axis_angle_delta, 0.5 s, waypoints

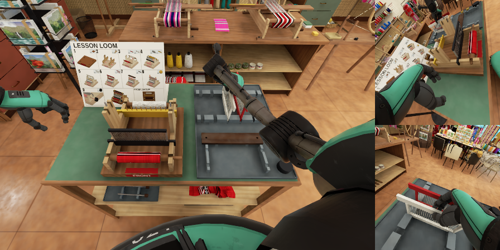R 579 -422 924, 35 -13 -93, -35 -94 0, 3, tips 15 40 124, 24 58 125, 7 58 125, -10 40 64, -21 40 57. L 543 255 1007, 0 0 -100, -32 95 0, 44, tips 15 -17 124, 24 -76 125, 6 -77 125, -10 -40 66, -21 -39 60. Base. Head -20 51. Camera 81 -27 1427, 58 -22 -79, -35 -94 1

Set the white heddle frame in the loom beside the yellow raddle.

right position: 0.0 0.0 5.0; rotation: -0.47 0.88 0.05 0.7; gripper: 0.0; thumb: 0.2 1.4 -0.5; index: -0.1 -0.7 -0.2; middle: 0.0 -0.7 -0.3; ring: 0.0 0.0 -0.5; little: 0.0 0.0 -0.3
left position: 0.0 0.0 0.0; rotation: -0.96 0.28 0.02 0.5; gripper: 4.5; thumb: 0.0 0.0 0.0; index: 0.0 0.0 0.0; middle: 0.0 0.0 0.0; little: 0.1 0.0 0.0
base: 0.0 0.0 0.0
head: 0.1 0.0
